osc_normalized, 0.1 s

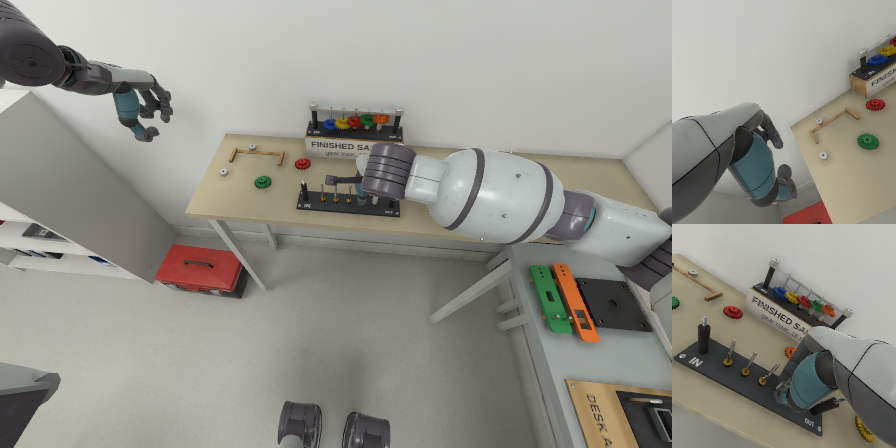R 643 7 47, 4 5 -100, 100 6 4, 0, tips 21 42 153, 24 71 155, 9 55 81. L 639 490 205, 1 1 -100, -100 -5 -1, 18, tips 24 -31 133, 26 -85 136, 9 -54 93. Base. Camera 205 10 576, 53 8 -84, 15 -99 0

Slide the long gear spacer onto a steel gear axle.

[0.000, 0.000, 0.000, 0.000, 0.000, 0.000, 1.00, 0.000, 0.000, 0.000, 0.000, 0.000, 0.000, 0.000, 0.000, 0.000, 0.000, 0.000, 0.000, 0.000, 0.000, 0.000, 0.70, 0.000, 0.000, 0.000, 0.000, 0.000, 0.000, 0.000, 0.000, 0.000, 0.000, 0.000, 0.000]
